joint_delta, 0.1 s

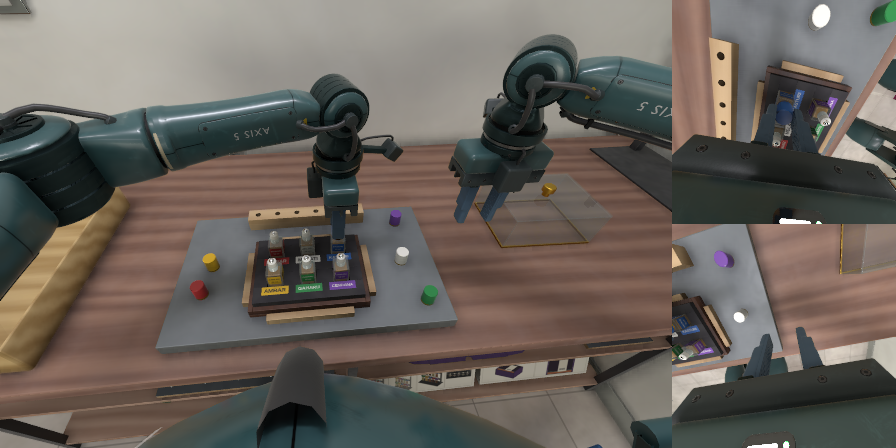R joints 97 59 -90 111 -85 94 -128, 425 -261 157, 0 0 -100, 0 -100 0, 34. L joints 89 5 -89 79 -91 91 164, 463 -47 113, 0 0 -100, -100 1 0, 22. Torso joints 346. Base. Camera 110 -8 476, 70 -7 -71, -10 -99 0

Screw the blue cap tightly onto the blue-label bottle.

R500500500499500500500500 L499501498501500496235478 B500500500
